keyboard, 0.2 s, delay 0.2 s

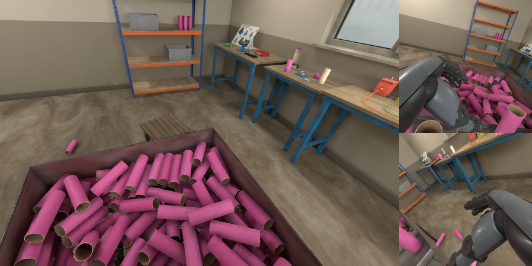R 641 457 -184, -68 45 58, 68 8 73, 96, tips 17 -13 122, 29 106 123, 6 107 125, -18 107 121. L -77 324 -229, 50 59 64, 66 21 -72, 72, tips 16 -3 124, 28 -92 125, 6 -91 125, -17 -92 121. Base. Camera 829, 3 62 79, 100 -5 0

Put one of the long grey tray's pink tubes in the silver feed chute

L> a35 f1 s23 i3 q7 l4 z2
